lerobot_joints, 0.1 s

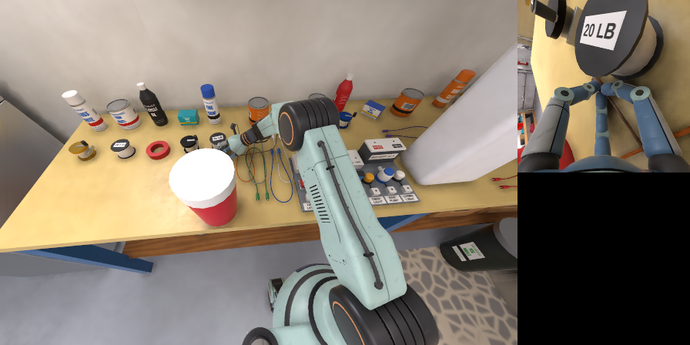R joints -13 57 76 71 51 55, 601 336 12, 7 79 -61, -5 -61 -79, 4, tips 0 -15 148, 8 0 142, -8 0 142. Torso joints 317. Base. Head -5 55. Camera 40 204 639, 57 -5 -82, -9 -100 0
{"j1.pos": -13.1, "j2.pos": 56.8, "j3.pos": 76.1, "j4.pos": 71.4, "j5.pos": 51.4, "j6.pos": 55.4, "grip.pos": 3, "thumb_x.pos": 0.0, "thumb_y.pos": -15.2, "thumb_z.pos": 148.0, "index_x.pos": 7.8, "index_y.pos": 0.0, "index_z.pos": 141.6, "middle_x.pos": -7.5, "middle_y.pos": 0.0, "middle_z.pos": 141.9, "t1.pos": 317.4, "forward.pos": 0.0, "left.pos": 0.0, "turn_left.pos": 0.0, "pan.pos": -4.9, "tilt.pos": 54.9}

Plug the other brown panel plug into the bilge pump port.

{"j1.pos": -13.2, "j2.pos": 56.9, "j3.pos": 76.0, "j4.pos": 71.3, "j5.pos": 51.3, "j6.pos": 55.5, "grip.pos": 0, "thumb_x.pos": 0.0, "thumb_y.pos": -8.4, "thumb_z.pos": 145.4, "index_x.pos": -7.3, "index_y.pos": -4.4, "index_z.pos": 131.7, "middle_x.pos": 8.2, "middle_y.pos": -4.5, "middle_z.pos": 131.9, "t1.pos": 317.3, "forward.pos": 0.0, "left.pos": -0.1, "turn_left.pos": 0.0, "pan.pos": -5.0, "tilt.pos": 54.9}
